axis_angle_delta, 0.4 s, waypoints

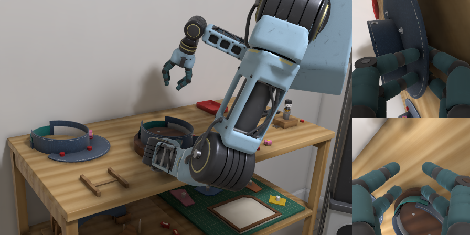R 492 -409 976, 35 -14 -93, -91 -28 -30, 27, tips 19 -22 131, 19 22 131, -19 22 131, -19 -22 131. L 379 -104 843, 14 -89 -42, -4 42 -91, 0, tips 18 17 132, 19 2 120, -19 2 121, -19 18 132. Base. Camera 20 945 1365, 30 -89 -34, -94 -34 5

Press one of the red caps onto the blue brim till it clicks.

right gripper: 2.8; thumb: 0.0 0.0 0.0; index: 0.0 0.0 0.0; middle: 0.0 0.0 0.0; ring: 0.0 0.0 0.0
left position: 0.0 0.0 -0.1; gripper: 1.0; thumb: 0.0 0.1 -0.1; index: 0.0 -1.2 0.8; middle: 0.0 -1.2 0.8; ring: 0.0 0.0 -0.1
base: 0.0 0.0 0.0
